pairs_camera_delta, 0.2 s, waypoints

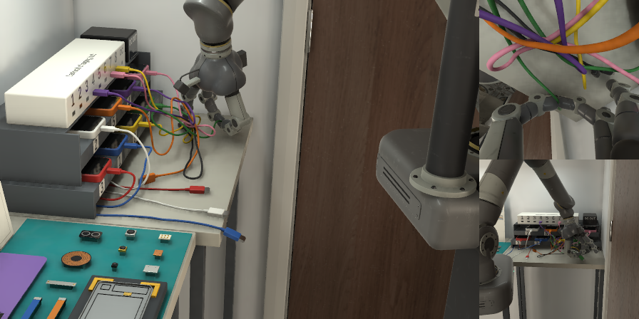R -32 -68 1543, 7 79 62, -61 -46 65, 0, tips 0 -11 158, 30 94 176, 0 7 160, -30 95 177. Base. Camera 1415, 4 -92 -39

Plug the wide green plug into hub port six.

position x=-5 y=+8 z=+5 rotation rx=+0.1 ry=-0.1 rz=+0.2 thumb thumb_x=+0 thumb_y=+6 thumb_z=-4 index index_x=+0 index_y=+0 index_z=+0 middle middle_x=+0 middle_y=-11 middle_z=-6 ring ring_x=+0 ring_y=+0 ring_z=+0 | base forward=+0 left=+0 turn_left=+0.0
